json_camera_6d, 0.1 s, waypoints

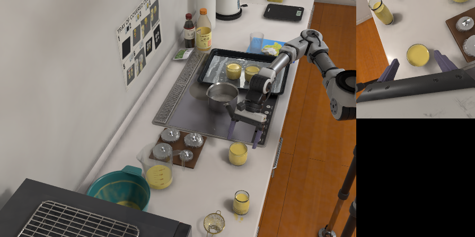R 242 85 1515, -27 95 18, -85 -32 42, 92. Base. Camera 1196, -6 -74 -67
{"arm": {"position": [0.242, 0.085, 1.515], "rotation": [-0.452, 0.042, -0.891, -0.851, -0.318, 0.417], "gripper": 0.092}, "base": [0.000, 0.000, 0.000]}

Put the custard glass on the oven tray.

{"arm": {"position": [0.242, 0.084, 1.515], "rotation": [-0.456, 0.040, -0.889, -0.849, -0.321, 0.421], "gripper": 0.092}, "base": [0.000, 0.000, 0.000]}
